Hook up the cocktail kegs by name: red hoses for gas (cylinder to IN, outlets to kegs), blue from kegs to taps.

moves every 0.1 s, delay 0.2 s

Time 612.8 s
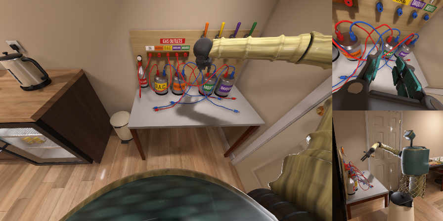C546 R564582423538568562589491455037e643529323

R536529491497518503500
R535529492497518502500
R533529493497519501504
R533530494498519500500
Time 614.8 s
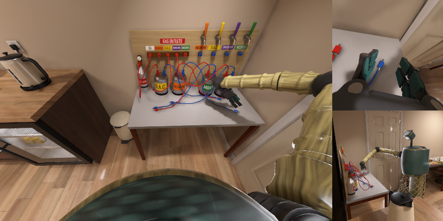C546 R638647409575561474471495405059e645556330

R509507498501505497500
hold
hold
hold
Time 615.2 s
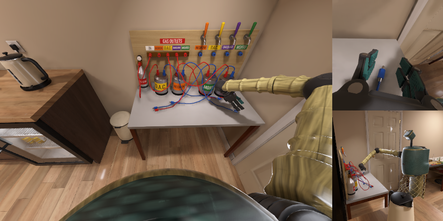C546 R645652408575558467460499408059e644559331

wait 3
R499499500
hold
hold
R498507502500500500470
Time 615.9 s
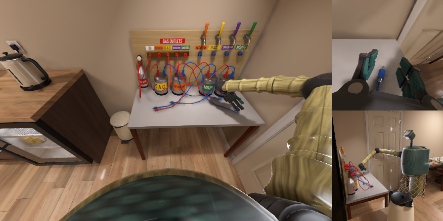C546 R645652408575557467460499408059e644559332

R498515504501500500500
R498518504
R499517501
R499514500
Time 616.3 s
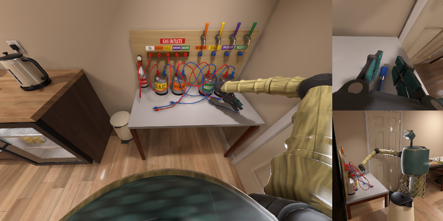C546 R644657409575558467460500408028e643560333

R499511500
R499506500
hold
hold
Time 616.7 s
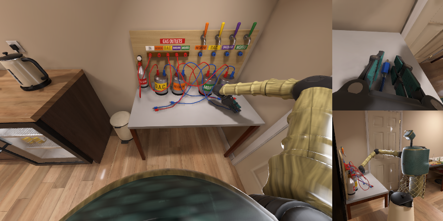C546 R644663409575558467460500408029e641563335

R499499499500500500470
hold
hold
hold
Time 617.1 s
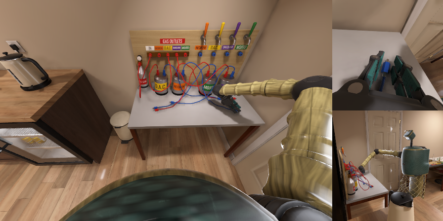C546 R644663409575558467460500408020e641563335

hold
hold
R499493500501499501500
R499482500502498503500
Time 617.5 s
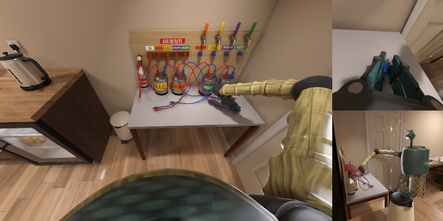C546 R644663409575558467460500408019e641563335

R496470501502494506500
R491462502502489508500
R486461503501486508500
R483464503501484507500
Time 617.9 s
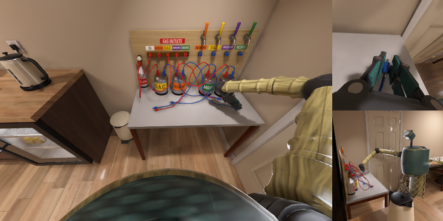C546 R643654410573563474466500406019e645559331

R482467504500483506500
R481469505500482505500
R480469505500482505500
R479469504500481504500
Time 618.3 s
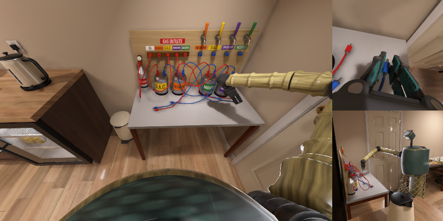C546 R634637412570571495494498400019e653549320

R479468504501481503500
R480468505501481502500e510494484
R479468505501482501500
R479468505502482500500
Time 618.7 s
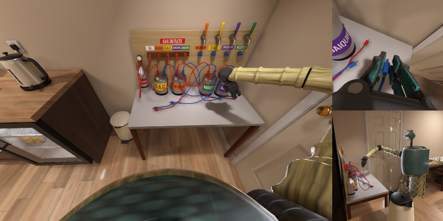C546 R627625413566574513520499402019e656546314

R479467505502481499500
R479466505502481498500
R479467505502482497500
R478468505502482496500
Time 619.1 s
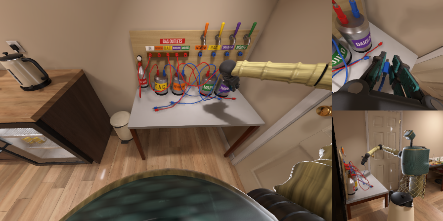C546 R618611415560574532546501411019e660543308

R479468505502482495500
R479467505502482495500
R479469507502483493500
R478471509502483492500
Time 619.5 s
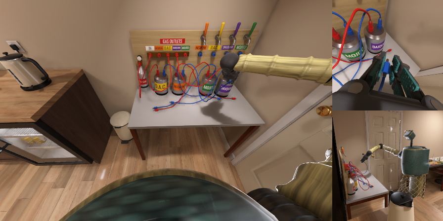C546 R608597418553569550569500427019e661539304

R478474513502483491500
R478476515501484490500
R479480517500485489500
R478483521500485487500
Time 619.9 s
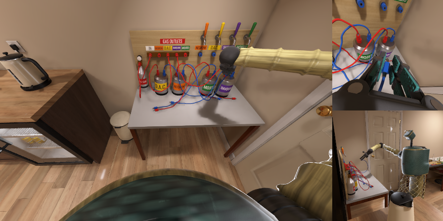C546 R599585422547561564584491447019e660535303

R479486523500486487500
R479489526499487487500e483489517
R479492529499488486500
R480496532499488485500
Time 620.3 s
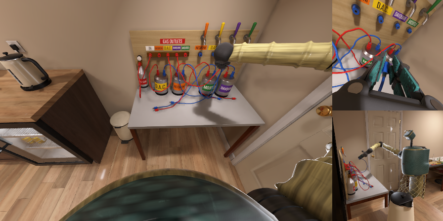C546 R590578432543553573590474466019e654528308

R479499534498489485500
R480500535498489485500
R480501536498490484500
R480503537498490483500
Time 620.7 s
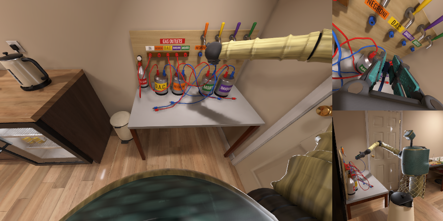C546 R580577448541545579586451484019e641521321

R480503538497491484500
R480503539498491484500
R482505539498493484500
R486510539498496486500
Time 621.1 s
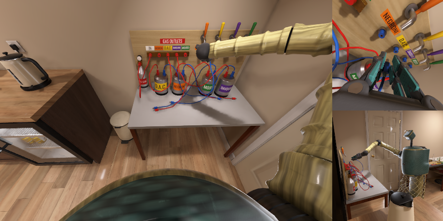C546 R572578465540538583572430498019e625518332

R491513535498498489500
R496511525499500493500
R499507514500500497500
hold
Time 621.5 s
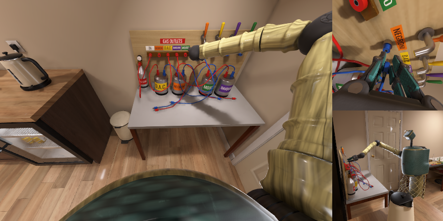C546 R567583480543534584559419502019e611519342

hold
hold
R500500500
hold
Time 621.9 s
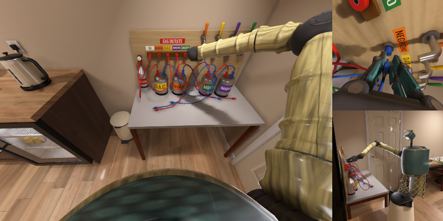C546 R567584481543533584559419502019e610520343

hold
R500500500
hold
hold
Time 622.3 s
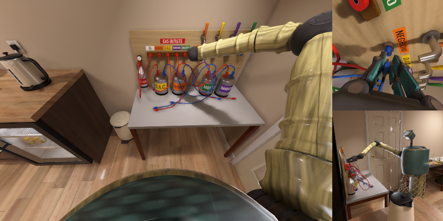C546 R568584481543533584559419502019e610520343

hold
R498500504499500499500
R497501509498500499500
R497502510498500500500
R498501507
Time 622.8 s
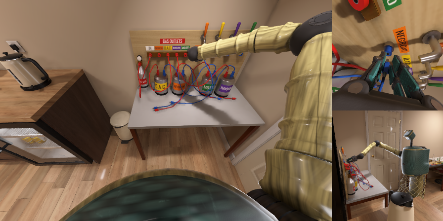C546 R567584483543534584558419503019e609520345

R500499505
R500498506
R499500507
R498501509
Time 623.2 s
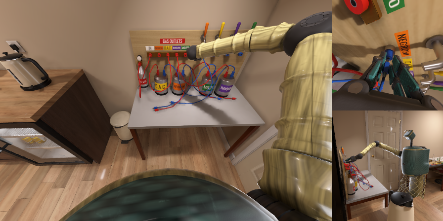C546 R567584486543535583558419504019e607521346

hold
R499501509
hold
R498501509
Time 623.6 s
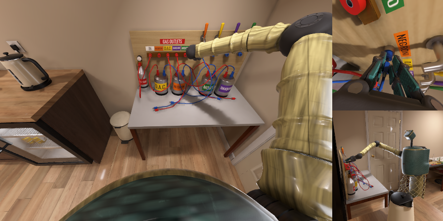C546 R567584487545536582558419504019e605522348

R498501508
R498500502
R499500497
R501500496
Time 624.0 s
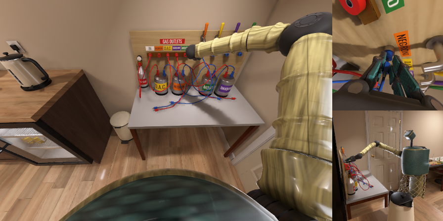C546 R566584487545536582558419504019e605522348

R499499500
R498499506
R498501509
R498501507500499500500
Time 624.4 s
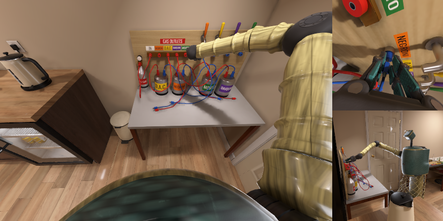C546 R566584486543535583558419504019e607521346

hold
hold
hold
R499502506
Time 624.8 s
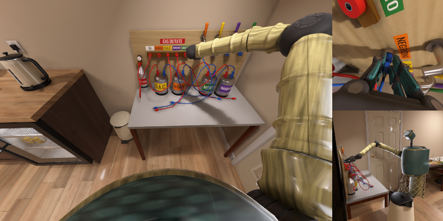C546 R566584488543535583558419504019e605522347

R499503511
R498503514
R499504515
R499504515501497501500
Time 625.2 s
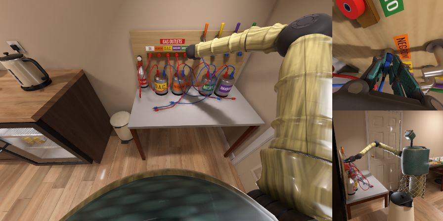C546 R566584490545536582558419504019e603523349

R499503510
R499502505
R499500500501497500500
R499499499501498500500
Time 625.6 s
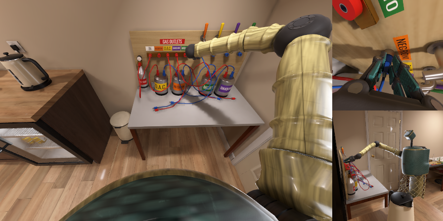C546 R566584490545536582558419504019e603523349

R499499499
hold
hold
R498499500500499500515
